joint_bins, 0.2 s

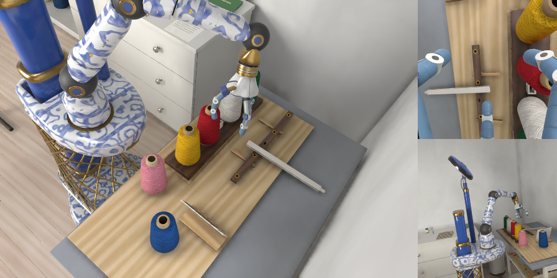R joints -48 29 -14 79 -17 78 -108, 503 227 1037, 18 -36 -91, -81 47 -34, 103, tips 0 -60 147, 52 30 147, -52 30 147. Torso joints 488. Base. Camera 796 -321 1794, -33 47 -82, 75 66 8

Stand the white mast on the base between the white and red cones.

128 127 128 129 128 128 128 186 128 128 128 128 128 128 128 128 128 128 129 152 128
